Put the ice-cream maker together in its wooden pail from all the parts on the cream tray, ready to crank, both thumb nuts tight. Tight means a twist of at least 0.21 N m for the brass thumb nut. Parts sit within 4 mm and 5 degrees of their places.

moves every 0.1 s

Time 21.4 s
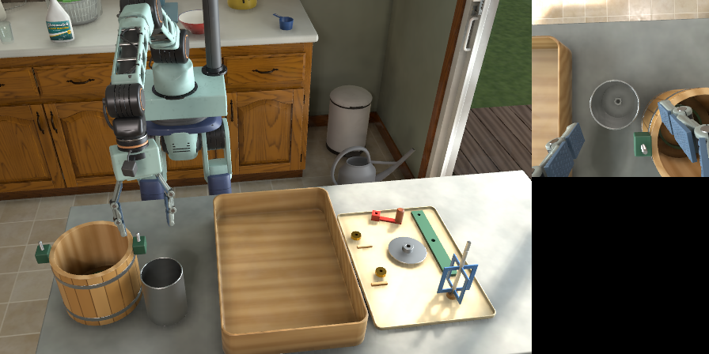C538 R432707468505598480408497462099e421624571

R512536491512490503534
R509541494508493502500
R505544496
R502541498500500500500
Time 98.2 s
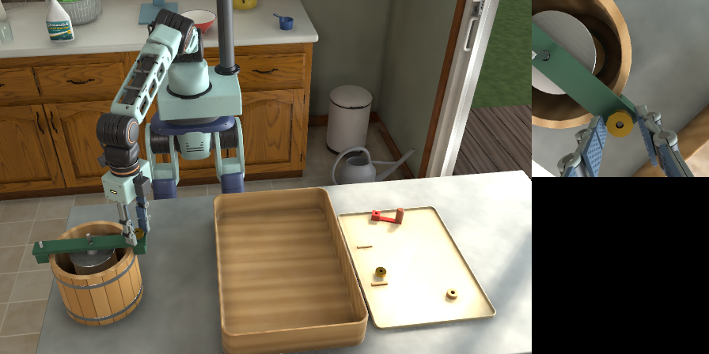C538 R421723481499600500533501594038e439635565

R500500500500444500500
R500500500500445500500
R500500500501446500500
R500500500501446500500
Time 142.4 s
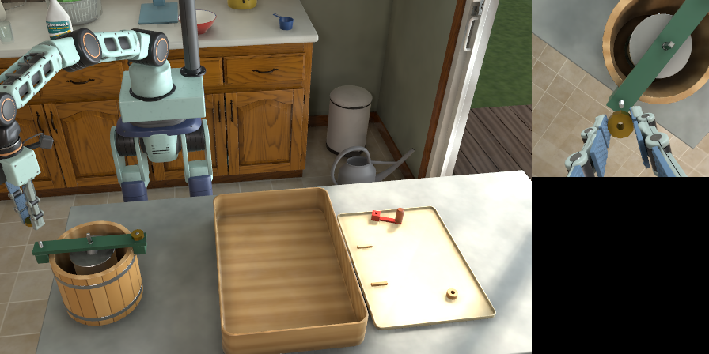C538 R365706474500600499586500449027e380645560

hold
R500501500
R501508500
R501516499
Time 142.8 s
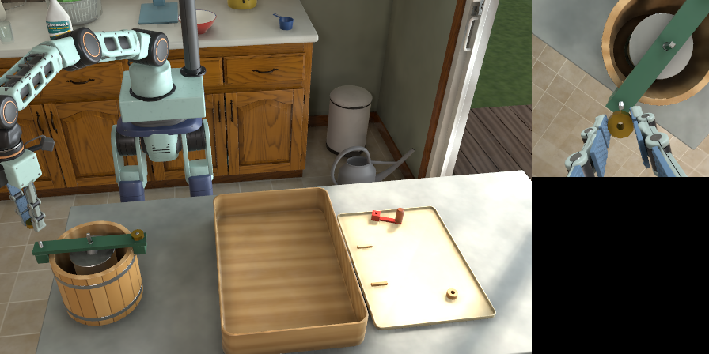C538 R365708474500600500586500449027e380645560

R501524499500500501500
R500527500
R500521500
R500514500
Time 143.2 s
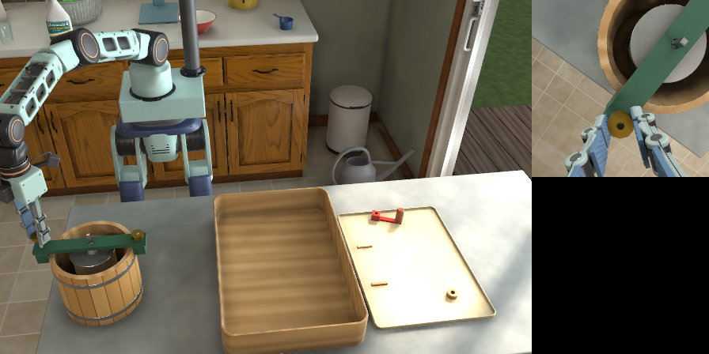C538 R365718473499600500586501449027e379645561

R500509500
R499508500
R499507500
R500507500
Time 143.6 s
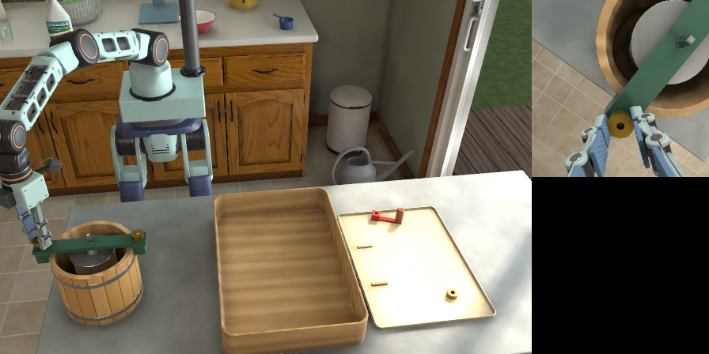C538 R365722474499600500586501450027e379645561

hold
hold
R500501500500523500500
R500501500500546500500
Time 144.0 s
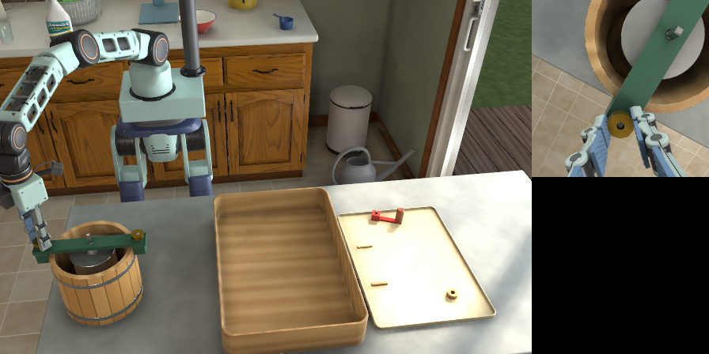C538 R365722474499600500572500431027e379645560

R500501500500554500500
R499501500500554500500
R499501500500553500500
R499501500500554500500
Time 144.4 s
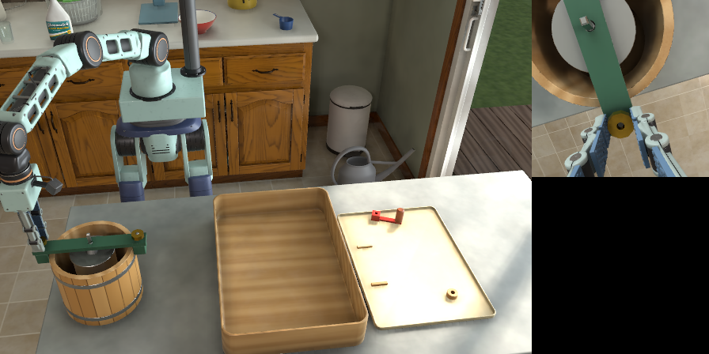C538 R365722473499600500499500400027e381645560

R499501501499554500500
R499501501499553500500
R499501501500555500500
R499501501500555500500
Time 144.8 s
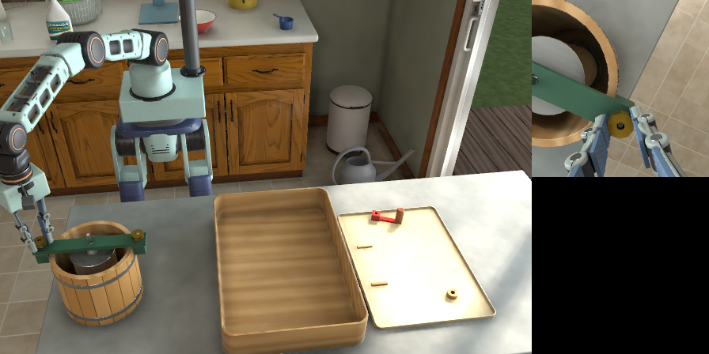C538 R365722473499600499426499433027e383645559

R499501501500554500500
R500501501500554500500
R500501502500554500500
R500501502500553500500
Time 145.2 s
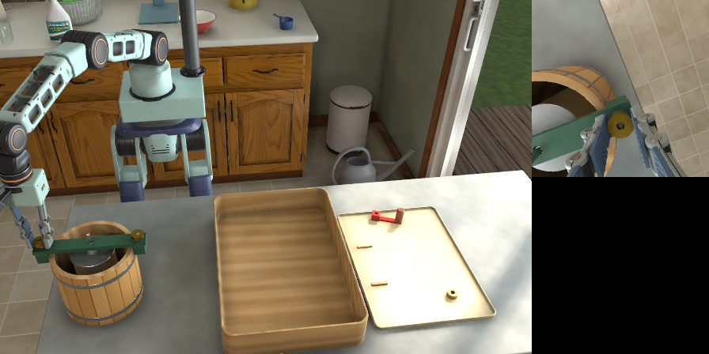C538 R365722473499600499400499508027e386644559

R500500502500554500500
R500500502500554500500
R501500501500553499500
R501500501500554499500
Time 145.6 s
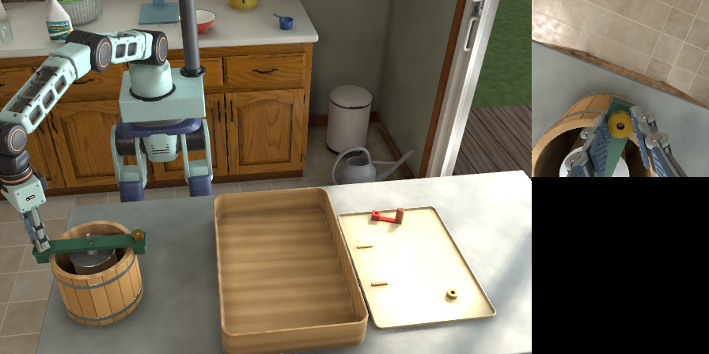C538 R365722473499600499438500579027e388645558

R501500501500554499500
R501500501500554499500
R501500501500554500500
R501500501499553500500
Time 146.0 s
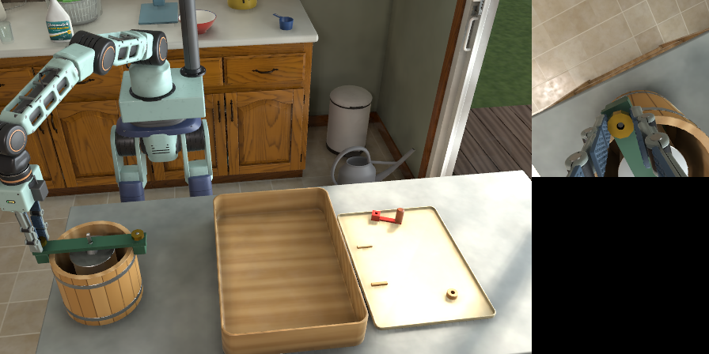C538 R365722473499600500516500599027e390645558

R501500501499553500500
R501500500500553500500
R501500500499554500500
R501500500499554500500
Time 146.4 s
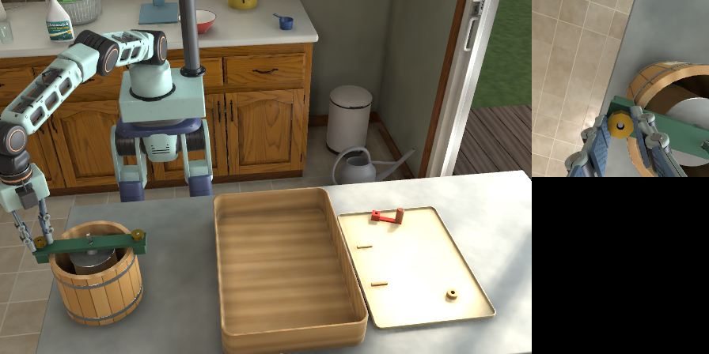C538 R365723474499600500583501556027e392645557

R501500500500554500500
R501500500500550500500
R501500500500532500500
hold
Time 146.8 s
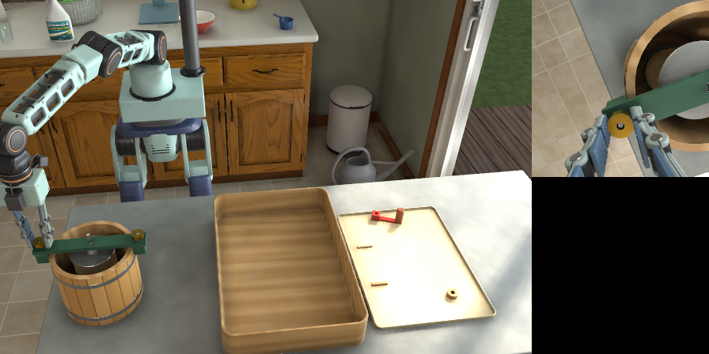C538 R365723474499600500600501501027e394646557

hold
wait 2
R500500500500500500511
hold
hold
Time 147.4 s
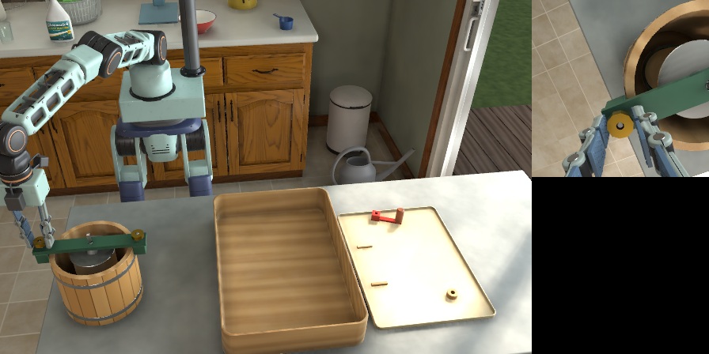C538 R365723474499600500600501501036e394646557

hold
R500500500500496500500
R500500500500477500500
R500500500500456500500
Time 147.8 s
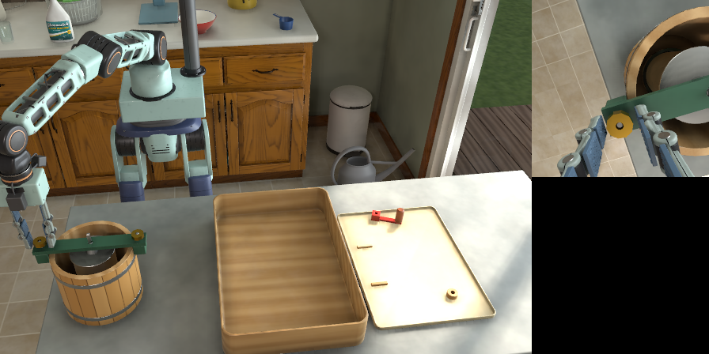C538 R365723474499600500599501517038e394646557

R499500500500447500500
R500500500500445500500
R500500500500445500500
R500500500500445500500
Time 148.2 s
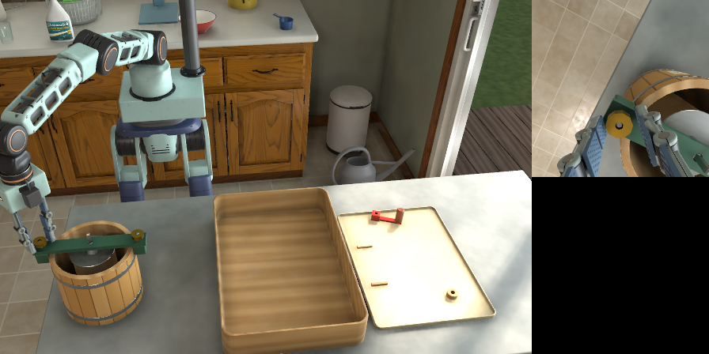C538 R365723474499600500555501583038e392645557

R500499499500445500500
R499499500500446500500
R499500500500446500500
R500500500500445500500
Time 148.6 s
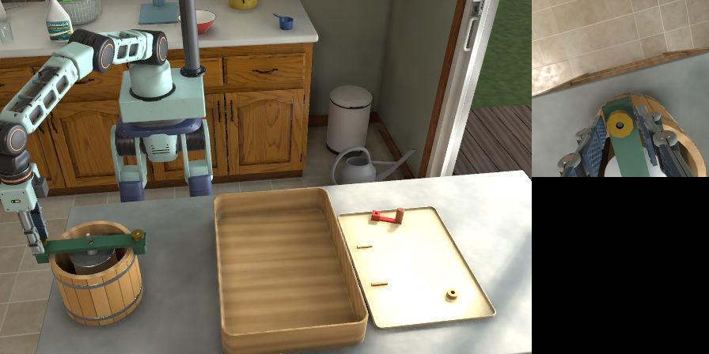C538 R365722473499600499475501597038e389644558

R500500500500445500500
R500500500500445500500
R500501500500445501500
R500501500500445501500
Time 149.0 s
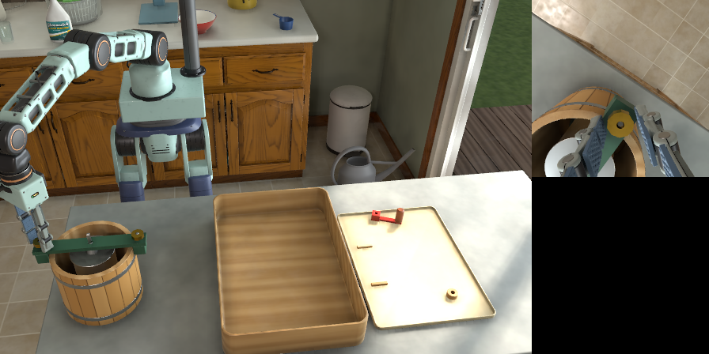C538 R365723473499600499411500546038e387644559

R500500501501446500500
R500500500501446500500
R500500500500445500500
R500500500500445500500
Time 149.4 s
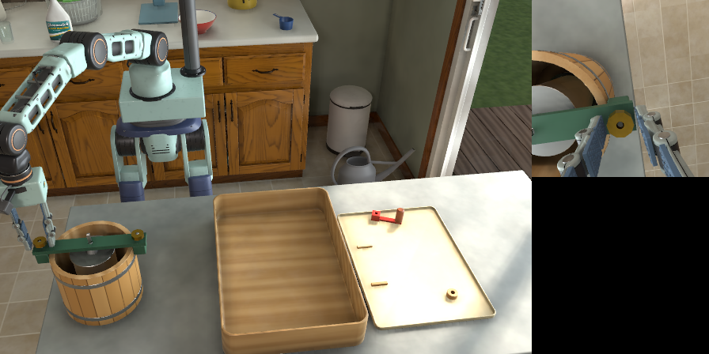C538 R365723473499600499406499465038e385644559

R500500500500445500500
R500501500500445500500
R500500500500445500500
R500499500500445501500
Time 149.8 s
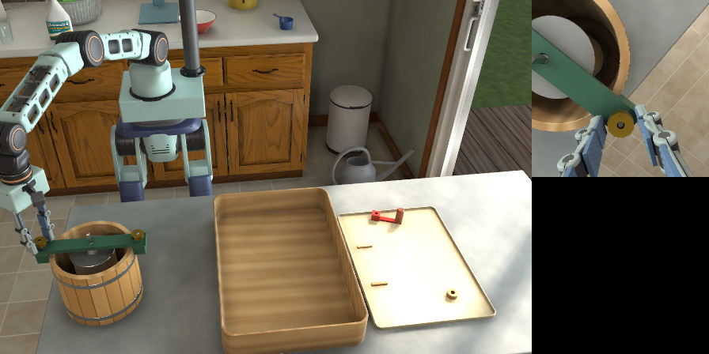C538 R365723473500600499463499407038e382644560

R500500500500445501500
R500500500500449500500
R500500501501469500500
R500500500500489500500
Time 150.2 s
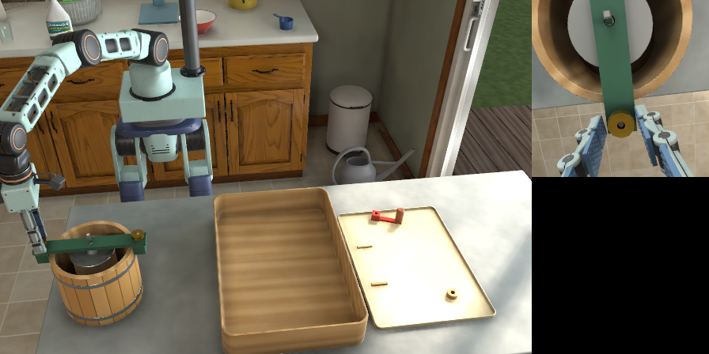C538 R365723474499600500531500405038e381645560

hold
R500499500500500500500
hold
hold
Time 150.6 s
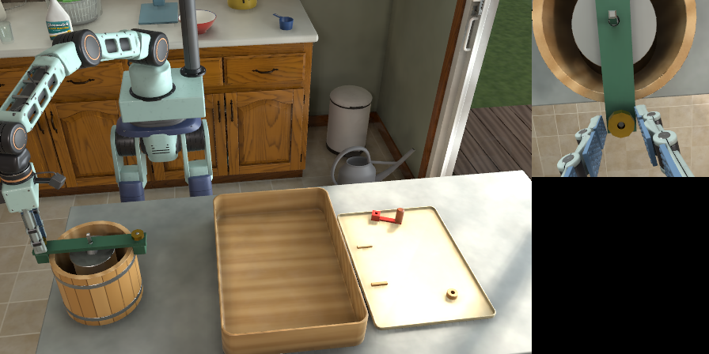C538 R365722474499600500532500405038e381645560

R500500500500500500481
hold
hold
hold
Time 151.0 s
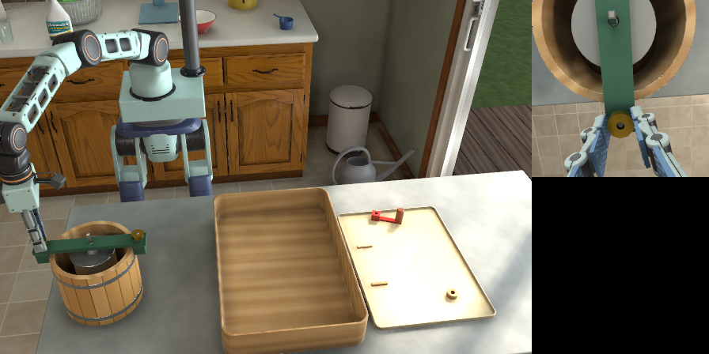C538 R365722473499600500532500405028e381645560

hold
hold
R499500500500504500500
R499500500500524500500
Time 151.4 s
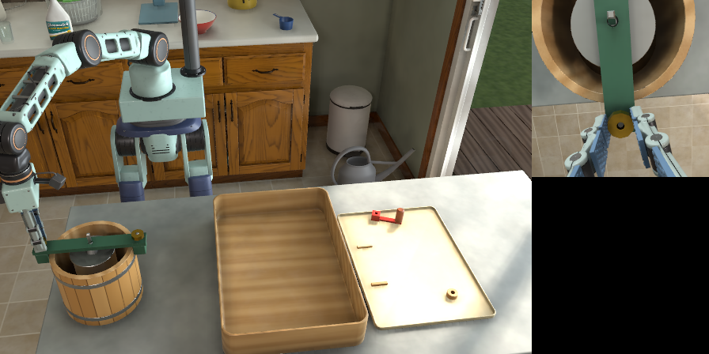C538 R365722473499600499530500405027e381645560

R499500500500544500500
R499500501500553500500
R499500501500556500500
R499500501500555500500
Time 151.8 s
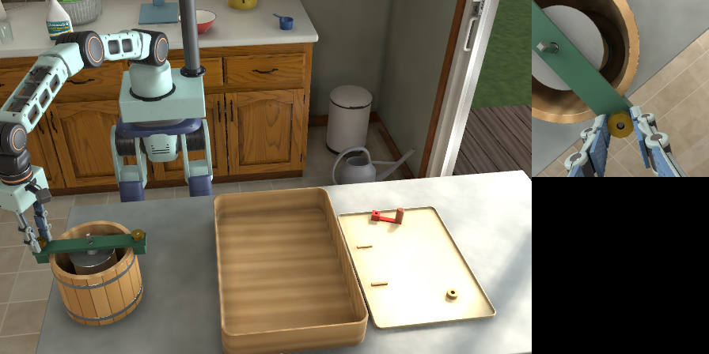C538 R365723473499600500458499409027e383645560

R499500501500555500500
R500500501500556500500
R500500501500555500500
R500500501500554500500
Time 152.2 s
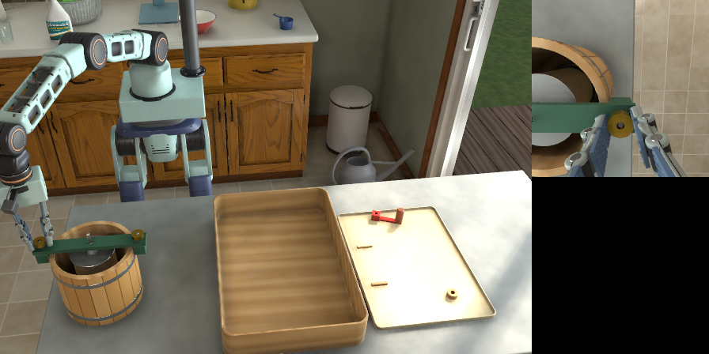C538 R365723473499600500404499470027e385645559

R500500502500556500500
R500500502500556500500
R500500502500555500500
R500500501500555500500
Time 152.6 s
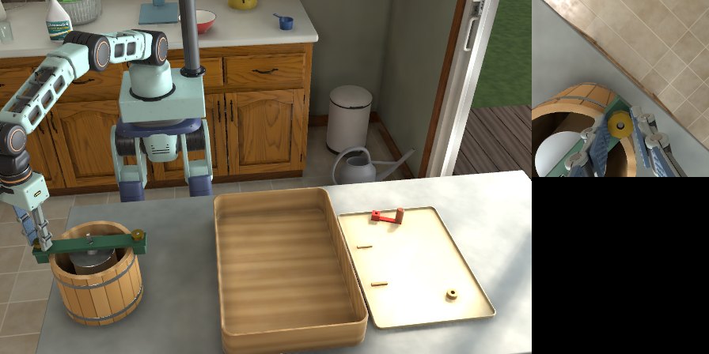C538 R365723473499600500414500551027e387645558

R501500501500555500500
R501500501500556500500
R501500501500555500500
R501500501500555500500
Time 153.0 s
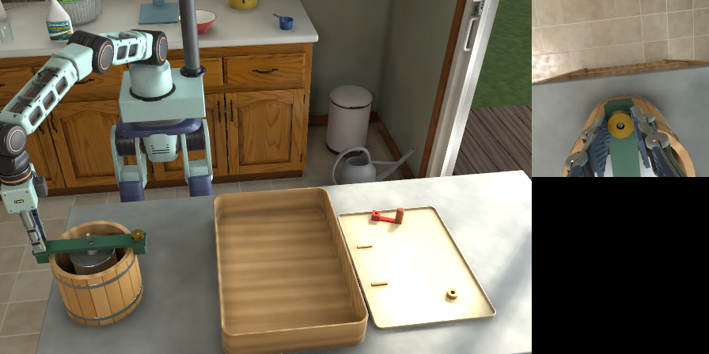C538 R365723473499600500481500598027e390645558

R501500501500555500500
R501500501500555500500
R501500500500555500500
R501500500500555500500
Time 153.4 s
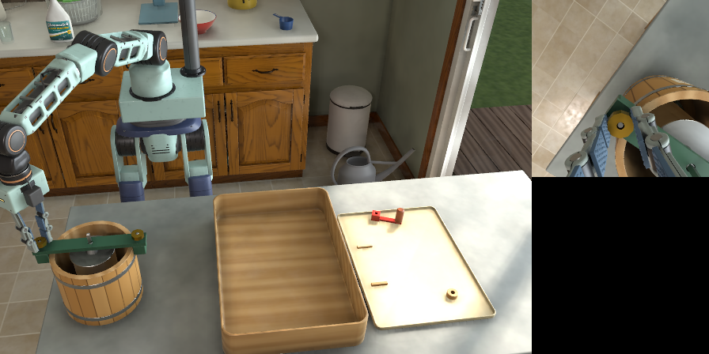C538 R365723474499600500560500580027e392646557

R501499500499555500500
R501499500499555500500
R501499500500551500500
R501499500500531500500
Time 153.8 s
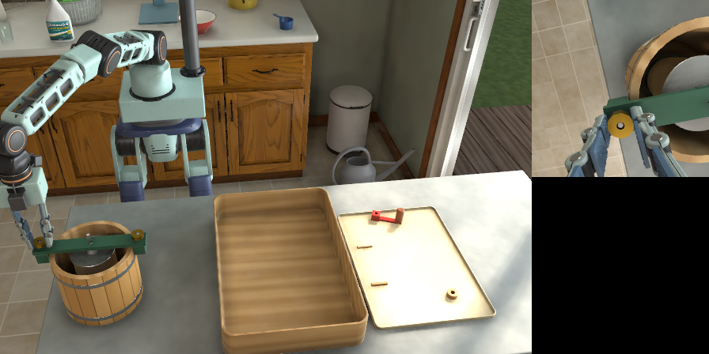C538 R365723474500600500599500510027e394646557

R500499500500510500500
hold
hold
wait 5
R500498500500500500510
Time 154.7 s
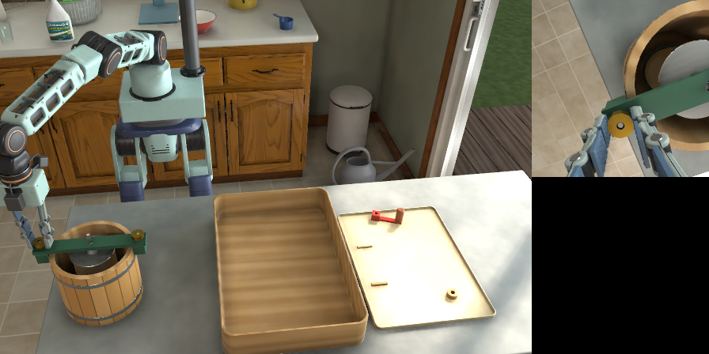C538 R365723474500600500600500501027e394646557

hold
hold
hold
R500501500500488500500
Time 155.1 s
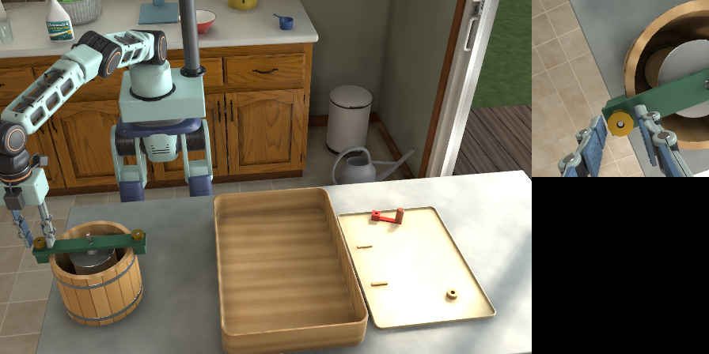C538 R365722474500600500600500501037e394646557

R501501500500466500500
R500500500500450500500
R500500500500446500500
R499500500500445500500
